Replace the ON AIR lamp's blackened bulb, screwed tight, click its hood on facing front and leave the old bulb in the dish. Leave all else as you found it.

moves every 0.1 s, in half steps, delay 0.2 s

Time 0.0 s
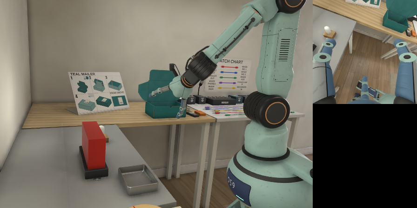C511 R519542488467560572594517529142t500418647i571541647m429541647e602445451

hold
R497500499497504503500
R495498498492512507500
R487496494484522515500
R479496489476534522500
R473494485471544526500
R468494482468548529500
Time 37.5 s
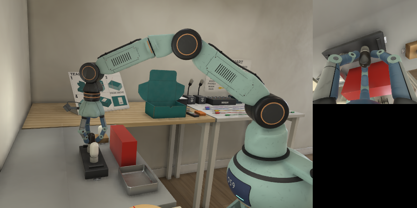C511 R444580459500600500553500585030t500478647i521512647m481511647e526487454

Rt500500499i494497499m501499499
Rt500508496i490494495m510493494
R500500500500492500500t500514493i483490490m518489489
R500500500500456500500t500516493i482490489m519488489
R499498498500416500500i483490490
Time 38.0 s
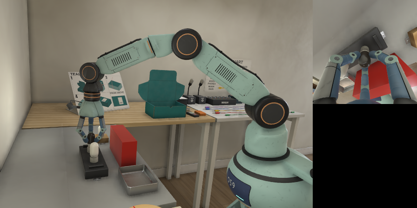C511 R445580459500600500567500574024t500479647i517510647m483510647e526487454

R500498500500398500500i483489490m520489489
R500498500500394500500t500517492i480487488m522487487
R500498500501396502500t500519491i478486486m524486485
R500498500501396502500t500519490i477486485m525485484
R500498500500396500500
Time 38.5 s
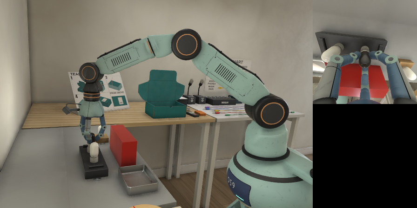C511 R444580459500600500491500600023t500480646i517510647m484510647e526487454

R499498498500396500500
R500496500500396500500
R500496500500396500500
R500496500500396500500
R500496500500396500500
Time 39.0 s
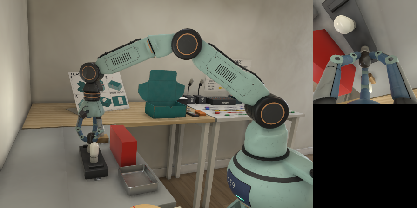C511 R444580459500600500412500548023t500481646i517510647m484510647e526487454

R499496498501394502500
R502496499499394503500
R502496499500396500500
R500496500500396500500
R500496500500396500500
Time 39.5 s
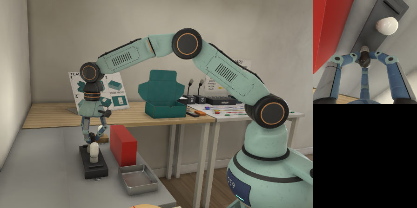C511 R444580459499600500412499453023t500481646i517511647m484510647e526486454

R502496499500394500500
R502496499500396500500i477485485
R502496499500396500500
R502496499501396502500
R502496499501394502500
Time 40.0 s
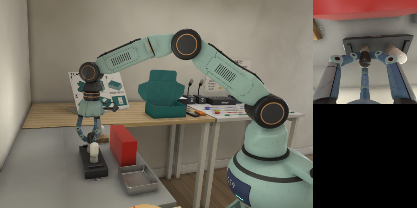C511 R444580459500600500491500400023t500481646i517510647m484510647e526487454

R500496500500394500500
R500496500500396500500
R502496499500396500500
R502500499500402500500
R500500500500440500500
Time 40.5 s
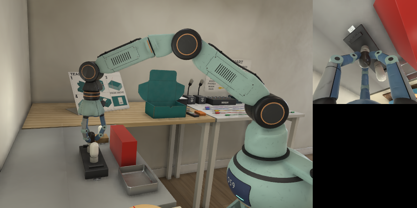C511 R444579459500600500578500438023t500481646i517510647m484510647e526487454

R500500500500478500500
Rt500516492i480486487m521486486
Rt500513494i484488490m517488490
R500498500
R500490500i484489490
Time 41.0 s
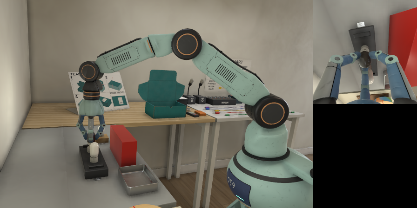C511 R444579459500600500596500471023t500480646i517510647m484510647e526487453

R502478499
R507460497501500502500
R515446490500500506500
R536448471500498511500
R559458454501496513500
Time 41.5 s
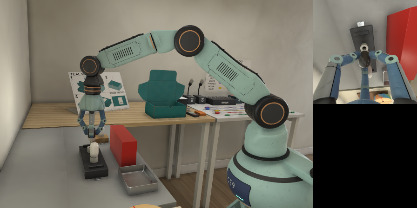C511 R445573458499600500596501470023t500480646i517509646m484509647e528484453

R574476442501496515500
R580490439500496517500t500515493i483489490m518488489
R581496439499494520500
R581498439497492520500t500517492i480488488m520487487
R583502436496492517500t500516493i482489489m518488489
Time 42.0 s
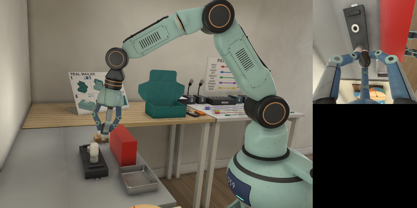C511 R462565444484599500595515474023t500480646i517509646m484509647e547464448

R583506436493492516500t500514494i484490491m517488490
R580514439494490511500
R575526443494490507500t500516493i482488489m519487489
R557544454494492502500t500519491i479487487m521486486
R541554467496496500500t500520490i477486485m523485485
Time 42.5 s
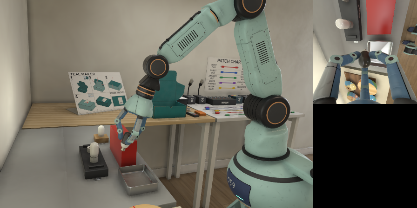C511 R484567427469595494594529481023t500480646i517509646m484509647e567453445

R523548482496498500500t500518492i480488488m520487488
R509532495t500515494i484490491m517489491
R502516499
hold
Rm517488490
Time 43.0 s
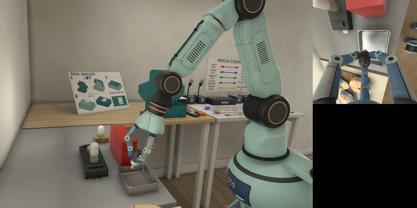C511 R492578421469594490594529483023t500480647i517509646m484509647e566453443

hold
hold
R500512500
R502528499
R501538497
R502540499
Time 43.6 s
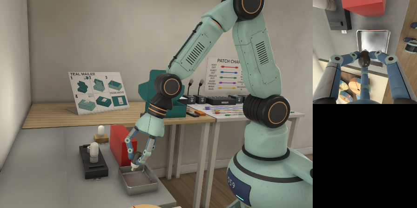C511 R492580421469595490594529483023t500480647i517509646m483509647e565454442

R502532499
R500522500
R500512500
hold
Rt499515493i485489491
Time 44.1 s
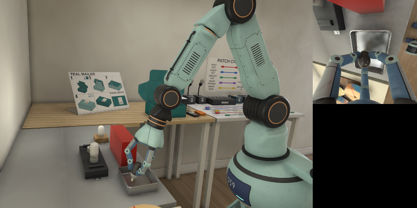C511 R492589420469595490594529483023t500480647i517509646m483509647e559457440

hold
Rt499512495i489492494m513491493
Rt500504498i496497498m504497498
Rt500499500i501501500m499500500
Rt500497500i502502500m497501500
Rt500495500i504502500m496502500
Rt500490499i509505499m490506499
Rt500493500i507504500m492505500
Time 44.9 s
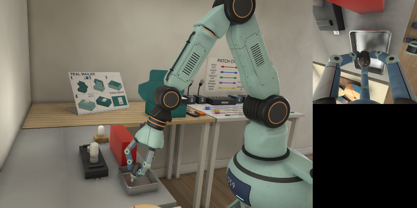C511 R492589420469595490594529483027t500477647i519511647m482510647e558458440

Rt500496500m495504500
R500498500
R500488500t500501500
R500472500t500496500i504503500m496502500
R499446503
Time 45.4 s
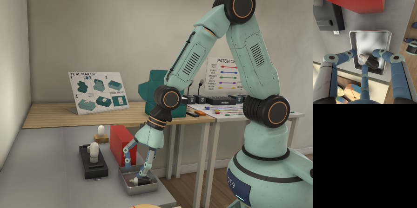C511 R492589420469595490594529483045t500469647i526515646m474515647e558458440

R494424511502502499500m496502500
R482422532502506499500
R468434555503512501500
R456454575504516500500
R449472586506518500500
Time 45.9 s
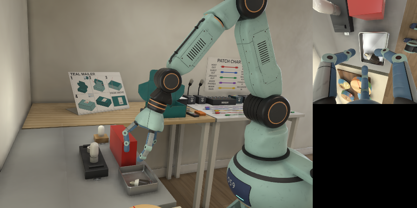C511 R491574424469595492594529481053t500465647i530517646m470517647e569452444

R447488591507520502500
R447498591507518502500
R445500592506518500500
R445500592506518500500
R446502594505518496500
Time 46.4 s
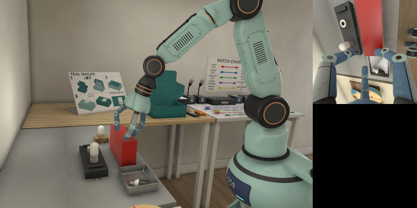C511 R478567447468595501589531468054t500465647i530518646m470517647e566453448

R446502594503518490500
R444502594501520485500
R444500594497520482500
R443500592495518481500
R445502592494516483500
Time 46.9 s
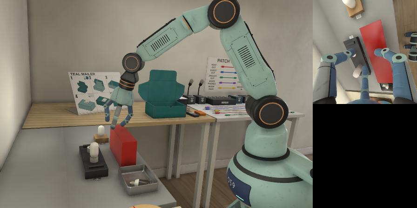C511 R463567472476597508585525453054t500465647i530518646m470517647e551461455

R444504594494516483500
R445508592494514483500
R452522581492510486500
R460538564494506490500
R476538537496504495500
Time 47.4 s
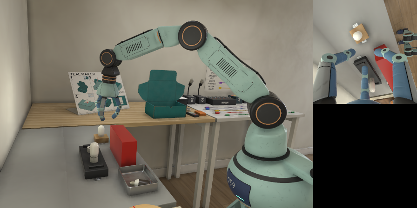C511 R449567498495600504579507439054t500465647i530518646m470517647e532481469

R491532514
R499516503500500500500
hold
hold
hold
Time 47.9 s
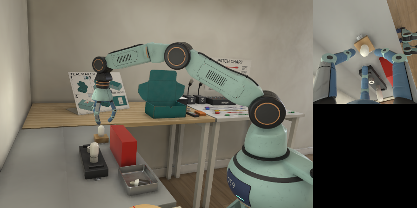C511 R444575507500600500577500436054t500465647i530518646m470517647e523497477

hold
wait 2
R499512498t500506500i496498500m505497500
R499524498
R500540500i496498500
R502550499t500503499i497498499m504498499
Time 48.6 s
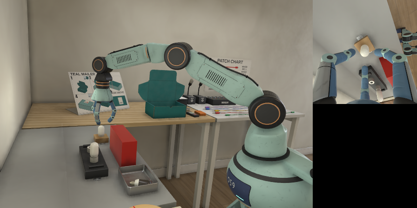C511 R444576507500600500577500436052t500466647i530517646m470517647e523497477

R502546499t500509497i489493497m511494496
R500530500t500505500i497498500m505497500
R500514500i498498501
Rt500502502i499499502m501499502
Rt500504501m503498501
